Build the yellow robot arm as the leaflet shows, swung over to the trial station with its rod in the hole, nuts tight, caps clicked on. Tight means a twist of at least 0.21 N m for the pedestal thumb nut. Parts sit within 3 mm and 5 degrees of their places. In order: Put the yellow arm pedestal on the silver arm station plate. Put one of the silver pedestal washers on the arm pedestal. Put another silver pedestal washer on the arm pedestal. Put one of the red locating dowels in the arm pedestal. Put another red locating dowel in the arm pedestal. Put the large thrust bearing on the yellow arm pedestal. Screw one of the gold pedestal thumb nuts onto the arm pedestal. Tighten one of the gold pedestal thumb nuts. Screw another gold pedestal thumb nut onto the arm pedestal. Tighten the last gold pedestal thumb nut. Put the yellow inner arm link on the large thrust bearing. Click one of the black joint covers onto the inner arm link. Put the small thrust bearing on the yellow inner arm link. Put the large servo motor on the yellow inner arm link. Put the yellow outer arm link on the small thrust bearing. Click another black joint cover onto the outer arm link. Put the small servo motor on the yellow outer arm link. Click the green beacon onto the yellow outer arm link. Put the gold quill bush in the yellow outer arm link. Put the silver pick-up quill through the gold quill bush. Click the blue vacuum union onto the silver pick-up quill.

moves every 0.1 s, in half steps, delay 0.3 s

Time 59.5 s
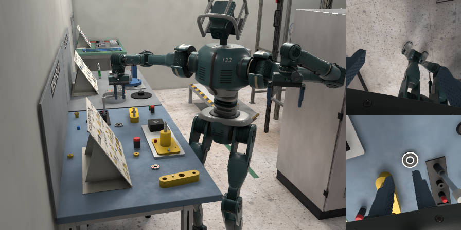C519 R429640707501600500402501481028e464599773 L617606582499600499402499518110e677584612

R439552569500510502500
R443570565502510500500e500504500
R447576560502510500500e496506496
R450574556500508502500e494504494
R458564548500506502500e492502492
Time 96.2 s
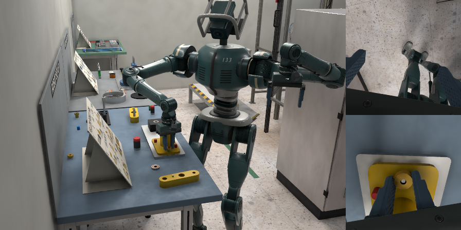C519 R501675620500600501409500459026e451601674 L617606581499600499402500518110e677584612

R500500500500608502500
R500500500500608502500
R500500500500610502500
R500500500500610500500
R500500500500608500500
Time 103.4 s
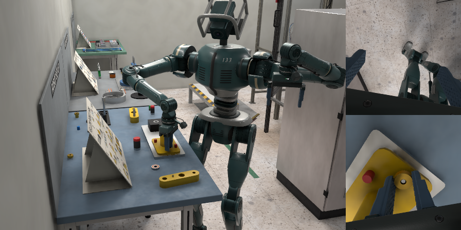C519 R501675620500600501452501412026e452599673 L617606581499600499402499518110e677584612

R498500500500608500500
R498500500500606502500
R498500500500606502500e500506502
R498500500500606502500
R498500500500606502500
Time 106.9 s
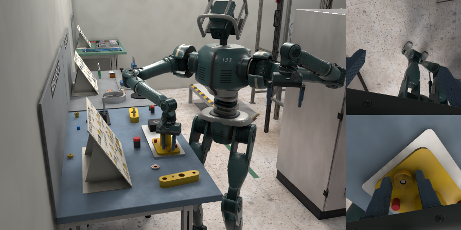C519 R501675620500600500401500513036e451603675 L617606581499600499402499518110e677584612

R500500500500390500500e502480492
R500498500500392500500
R498498500500392500500
R498500500502390500500
R498500500500390500500
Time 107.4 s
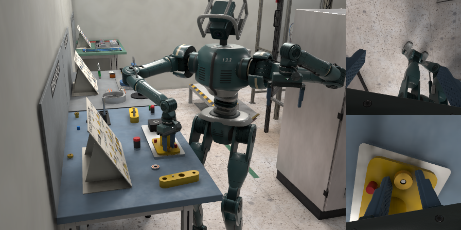C519 R501675620500600500437500422036e451599673 L617606581499600499402500518110e677585612

R500500500500390500500
R500500500500390500500
R502500500500392500500
R500500500500390500500e504488494
R500500500500392500500
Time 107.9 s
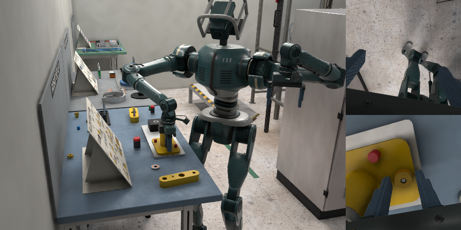C519 R501675620500600500533500406036e451597673 L617606581499600499402499518110e677585612

R500500500500406500500
R500500500500426500500
R500500500500458500500
R500500500500486502500
hold
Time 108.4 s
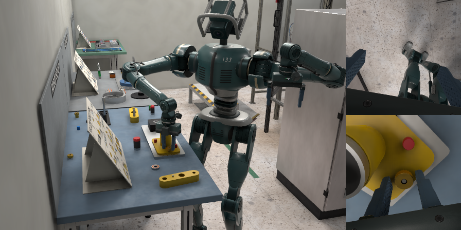C519 R501675620500600500596500471036e452594672 L617606581499600499402500518110e677584612

R500500500500500500500
hold
R500500500
R500500500500500500464
hold
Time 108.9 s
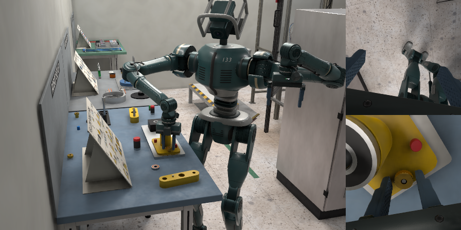C519 R501675620500600500599500483036e452594672 L617606581499600499402499518110e677584612

hold
hold
R498500500500506500500
R498500500500530500500
R498500500500558500500
R498500500500582500500
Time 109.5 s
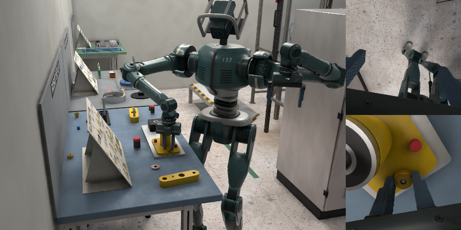C519 R501675620500600500599500483027e452594672 L617606581499600499402499518110e677584612

R498500500500600500500e500502500
R498500500500608500500
R498500500500608500500
R498500500500608500500
R498500500500608500500
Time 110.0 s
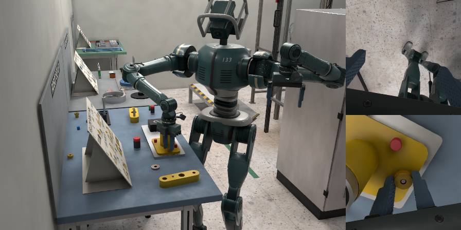C519 R501675620500600500573500432027e452595672 L617606581499600499402499518110e677584612

R498500500500608500500
R498500500500608500500
R498500500500608500500e498506504
R498500500500608500500
R498500500500608500500
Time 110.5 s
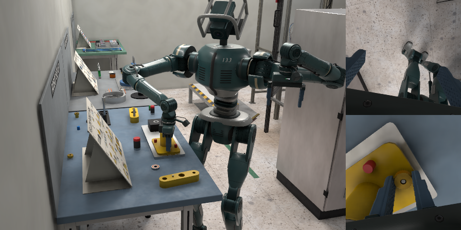C519 R501675620500600501482501402027e452598673 L617606581499600499402499518110e677585612

R498500500500608500500
R498500500500608500500
R498500500500608500500
R498500500500608502500e500506502
R498500500500608502500
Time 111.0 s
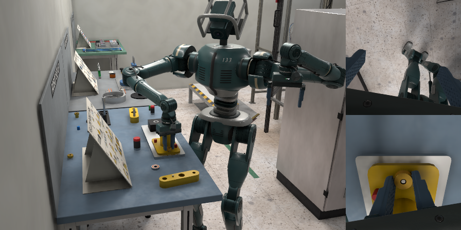C519 R501675620500600501407500462027e451601674 L617606581499600499402499518110e677584612

R498500500500608502500
R498500500500608502500
R498500500500610502500
R498500500500608502500
R500500500500594500500e500506502
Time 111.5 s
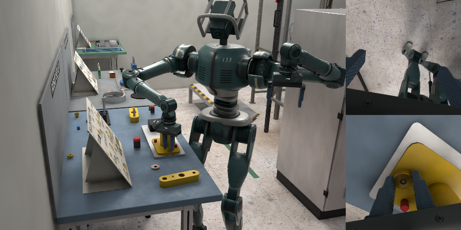C519 R501675620500600501418500557027e451604675 L617606581499600499402499518110e677584612

R500500502500576500500
R500500500500546500500
hold
hold
hold
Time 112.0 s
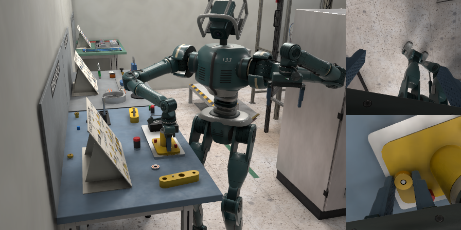C519 R501675620500600500490500600027e452607676 L617606581499600499402500518110e677584612

R502500500500516500500
R502500500500530500500
R500500500500536500500
R500500500500534500500
R500500500500522500500
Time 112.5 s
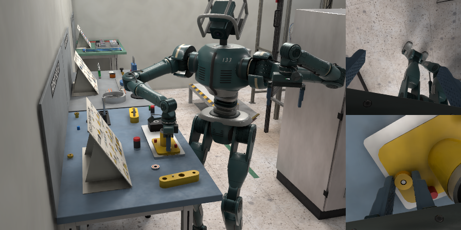C519 R501675620500600501501499600027e452608676 L617606581499600499402499518110e677584612

hold
hold
R500500500500500500513
hold
hold
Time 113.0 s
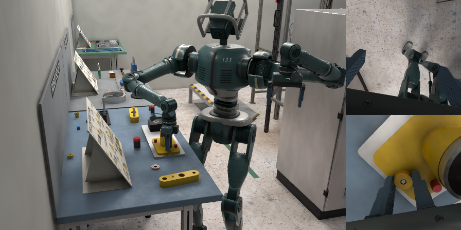C519 R501675620500600501523500597026e452609676 L617606581499600499402500518110e677584612

hold
R500496500
R500480500
R500462500
R500452500
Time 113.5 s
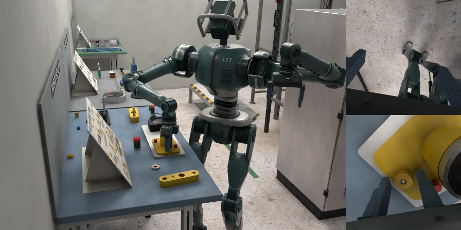C519 R501675620500600501523500597039e452609676 L617606581499600499402500518110e677584612

R500448500
R500446500
R500446500
R500446500
R498446500
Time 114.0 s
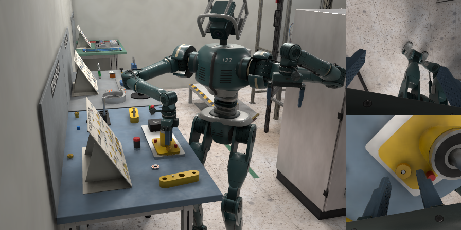C519 R501666620500600500523500597039e451604676 L617606581499600499402499518110e677584612

R492448500502498500500
R480450503502494504500
R454452510502484510500
R429454517503472516500e481460529
R407458522503466520500e476458543
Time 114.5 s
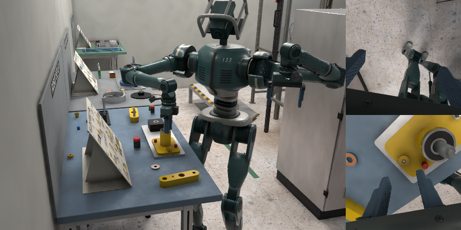C519 R500651620500600501522499597039e450598676 L617606581499600499402499518110e677584612

R397460523501464524500
R393458523499462524500
R395458523499460524500
R395456521497462524500
R395456519495462524500
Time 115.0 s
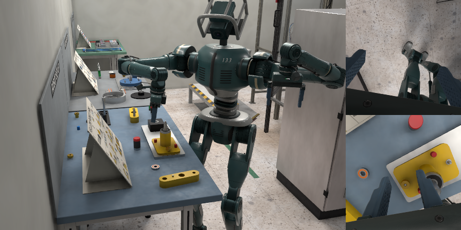C519 R480639624484599500498499600039e444588685 L617606581499600499402499518110e677585612

R397456519493460524500
R397456517491460522500
R397456517489462523500
R397456517487462523500
R399456516485460521500
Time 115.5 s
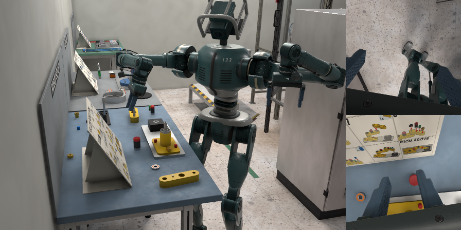C519 R452627629465593487462499593039e439584705 L617606581499600499402499518110e677585612

R399458516485460519500
R397464519483460519500
R399472516481460517500
R397480517481458515500
R399490516479458515500
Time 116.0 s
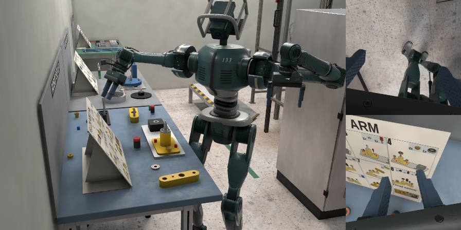C519 R424616633459583462432500573039e439585728 L617606582499600499402499518110e677585612

R401504518479460513500
R409520518478462511500
R433552513482472509500
R458586508488484507500
R478606505494490502500
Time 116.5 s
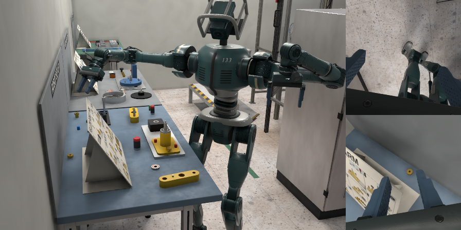C519 R397612638469568433409500542039e443588743 L617606582499600499402499518110e677585612

R486610503496494502500
R488612503498494502500e491514480
R488610503498494502500
R488602503496496500500
R490600504498496500500
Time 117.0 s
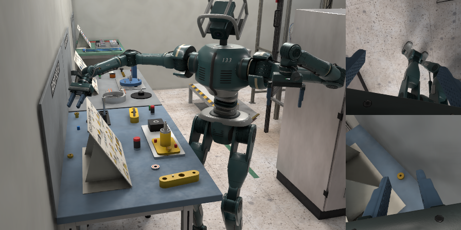C519 R386634640478559422404501527039e443592743 L617606581499600499402499518110e677585612

R492578502498496502500
R496552500
R498526502
R500508500
hold
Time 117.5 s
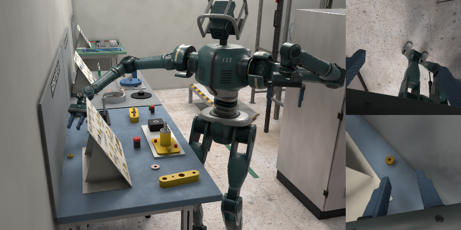C519 R383661640482557420403501523039e441600735 L617606581499600499402500518110e677584612

hold
R503506486
R507516470
R512524455
R514528451500498500500
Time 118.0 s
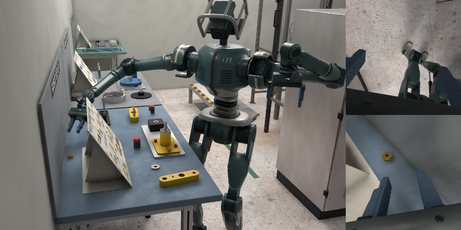C519 R383664640482557420403501523039e441601734 L617606581499600499402499518110e677584612

R514528449
R512528449
R514528449
R514526449
R510522460
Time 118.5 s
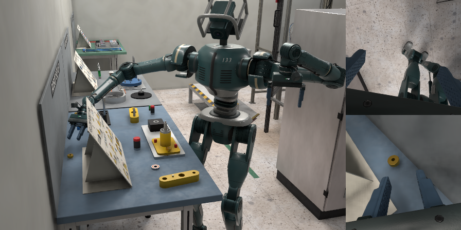C519 R386670629482557419402501522039e441606725 L617606581499600499402500518110e677584612

R507516472
R503508486
hold
hold
hold
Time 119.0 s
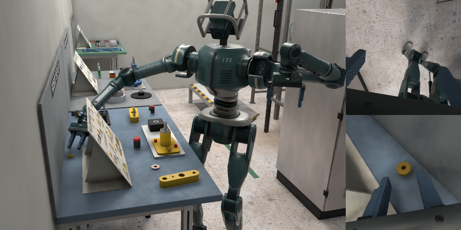C519 R389676618482557419402501522039e441611715 L617606581499600499402500518110e677584612

R500500500
R500502498
R498506490
R495512484498500498500
R497514482
R495514484
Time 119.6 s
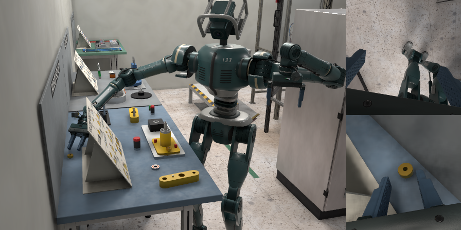C519 R389677617482557419402501522039e441612714 L617606581499600499402499518110e677584612

R497512484
R497510484
R495508486
R497508488
R500506492
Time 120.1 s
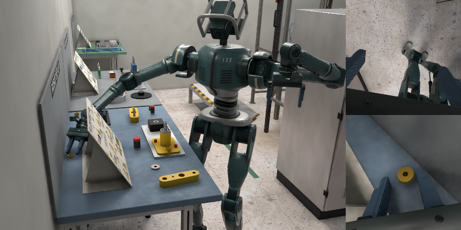C519 R388680612483556419402502522039e443616708 L617606581499600499402500518110e677584612

hold
hold
hold
R498500500500500500461
hold
hold
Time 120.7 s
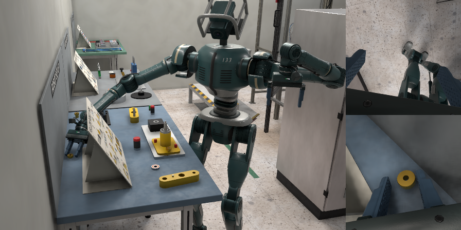C519 R388682610483556419402502522039e445618703 L617606581499600499402499518110e677584612

hold
hold
hold
R502494508
R505486520
R505480530
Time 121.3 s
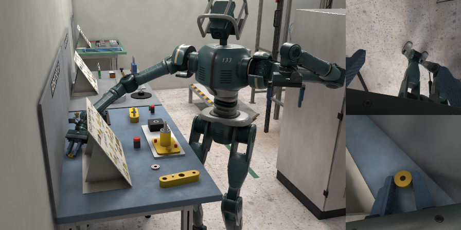C519 R387682610483556419402502522026e445618703 L617606581499600499402500518110e677584612

R505478534500500500500
R502474538
R496470546
R490468554
R487466563
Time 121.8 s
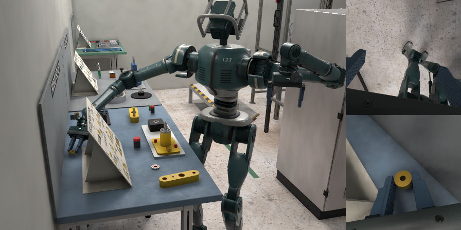C519 R388678616482556419402501522026e442614712 L617606582499600499402499518110e677584612

R485466565500500500500
R483466565
R484468555
R488474543
R495486526
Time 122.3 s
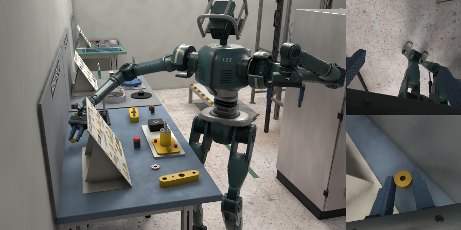C519 R386670631482556419403501522026e441606727 L617606581499600499402499518110e677584612

hold
hold
hold
R515494513500496502500
R533488529500490502500
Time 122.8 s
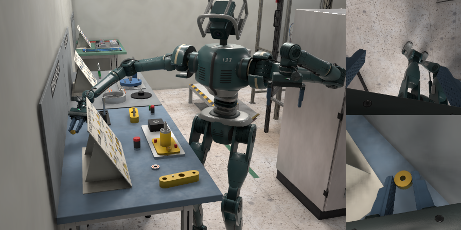C519 R383664640482556419402501522026e441602734 L617606582499600499402499518110e677584612

R554482546500484500500
R570480555500480498500
R579476563500478500500
R581476565500476500500
R585478562500476498500
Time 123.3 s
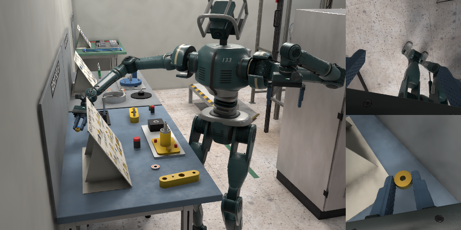C519 R389662646487556418401500516026e443599742 L617606581499600499402500518110e677584612

R589482558500474498500e530454551
R596490550500472500500e532466547
R602500540498472500500e525474533
R605510529500470498500e521478525
R607514519500470498500
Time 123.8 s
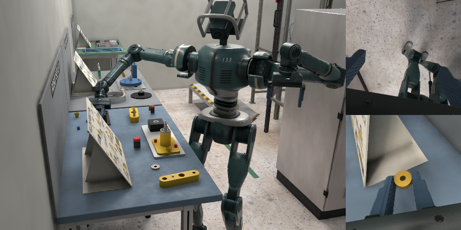C519 R411656663505556417400501495026e450585758 L617606581499600499402500518110e677584612

R608516505500470500500
R610518497500470500500
R608518489500472498500
R605518483500472498500
R605516475500472500500
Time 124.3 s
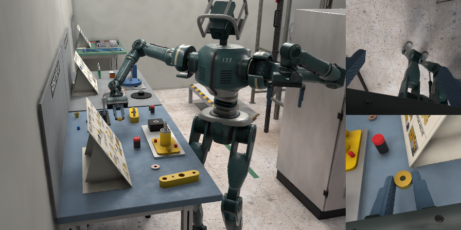C519 R439658670526556421405500469026e456580764 L617606582499600499402500518110e677585612

R601514470500474500500
R598514462500476500500
R594514458500476500500
R588512456500478500500
R578510459500480500500
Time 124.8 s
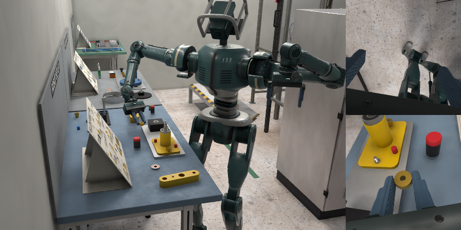C519 R468662665545555430416501446026e453582761 L617606581499600499402500518110e677585612

R561508467500484500500
R541506478500490500500
R520502489500496500500
hold
hold
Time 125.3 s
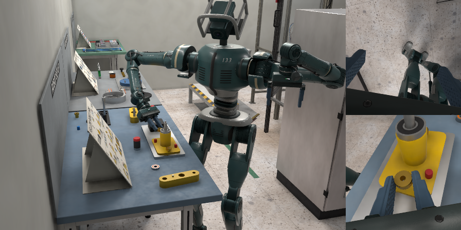C519 R490665655558555440428500431026e446594750 L617606581499600499402500518110e677585612

R500514500
R502526500500500498500
R502530502
R500524502
R500516500
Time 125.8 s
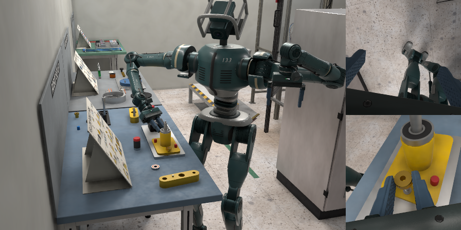C519 R493667653559555441429500429026e446596748 L617606581499600499402499518110e677585612

R500512500
R500510500
R500510500
R500508500
hold
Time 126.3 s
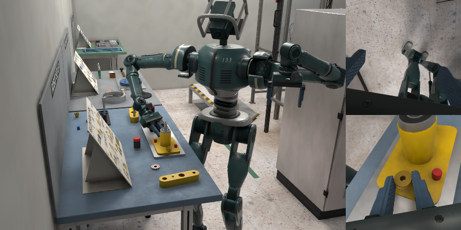C519 R493672653560555441429501429026e445599747 L617606581499600499402499518110e677585612

hold
R500504500500500500510
hold
hold
hold
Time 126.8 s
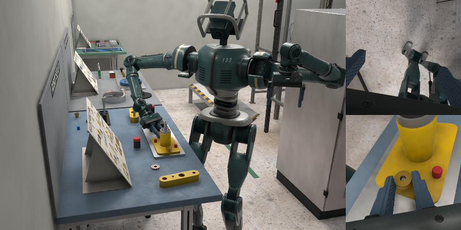C519 R493673653560555441429501429026e445600746 L617606582499600499402499518110e677585612

R502500500502500502500
R502500500506500506500
R502500500513500511500
R500502500519498517500
R502502500523498521500
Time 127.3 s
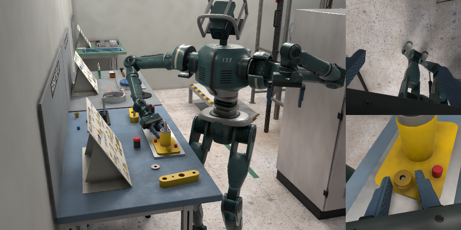C519 R493674653559555441429501429036e445600746 L617606581499600499402499518110e677585612

R502504498525500525500e489496474
R498504498525502527500
R496502498525502527500
R498502500527502525500
R498502500527500525500
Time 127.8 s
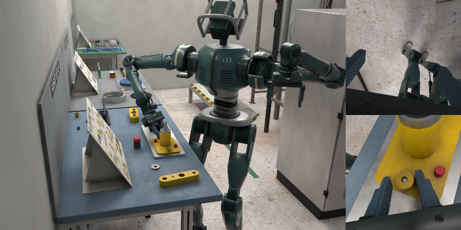C519 R494675654549574453430502429036e443599742 L617606581499600499402500518110e677584612

R498502500527500527500
R500500500527500527500
R500498500527500525500
R498498502525500525500
R498498502523500525500
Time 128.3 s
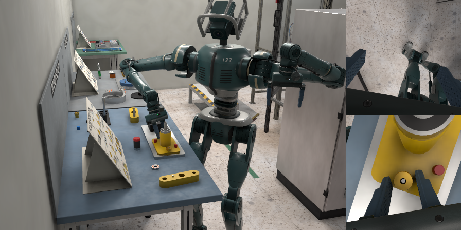C519 R493675653528592473429501429036e441602731 L617606581499600499402500518110e677584612

R498498502523500521500
R498498500517500517500
R500500500511500512500
R500500502506500506500
Re500492490
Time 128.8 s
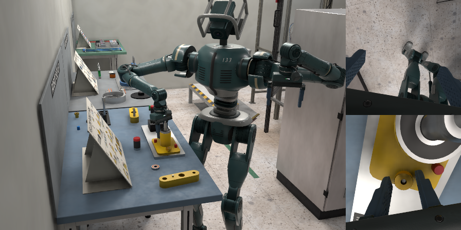C519 R492674654506600495429501430036e440606713 L617606581499600499402500518110e677584612

hold
hold
hold
R500500500500472500500
R500500500500440500500
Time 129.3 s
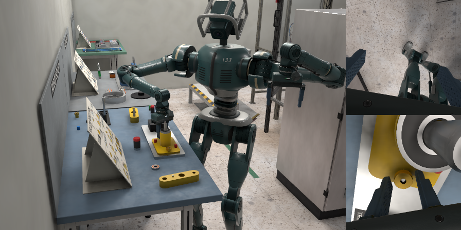C519 R492674654500600500429500430036e440606707 L617606581499600499402500518110e677584612

R502500498500416500500
R502500500500402498500
R500500500500396500500
R498500500500394500500
R500500500500394500500e498482492
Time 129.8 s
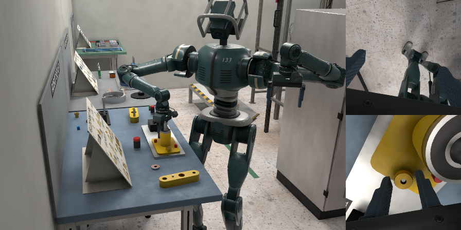C519 R492674654500600500460500408036e440605707 L617606581499600499402500518110e677584612

R500500500500394500500
R500500500500394500500
R500500500500394500500
R500500500500394500500
R500500500500396500500
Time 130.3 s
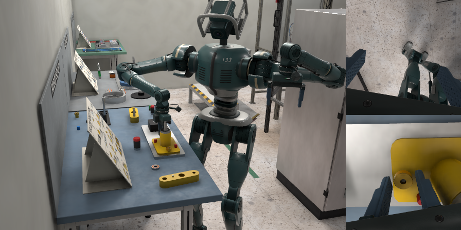C519 R492674654500600500554500416036e440602705 L617606581499600499402499518110e677584612

R500500500500410500500e498484494
R500500500500428500500
R500500500500458500500
hold
hold
